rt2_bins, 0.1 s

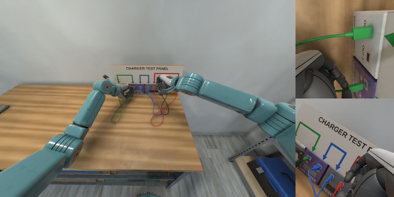R 612 -57 129, 28 34 -90, 91 19 36, 11, tips 18 28 106, 17 65 108, 6 44 74. L 689 92 63, 65 -75 -11, 3 -11 99, 0, tips 17 -37 107, 19 -54 109, 6 -46 62. Base. Head 0 43. Camera 169 0 472, 73 0 -68, 0 -100 0

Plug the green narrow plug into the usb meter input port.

0 128 128 128 128 128 128 224 128 128 128 128 128 128 128 128 128 129 128 128 128 128 128 255 129 126 126 129 130 126 128 128 128 128 128 128 128 128
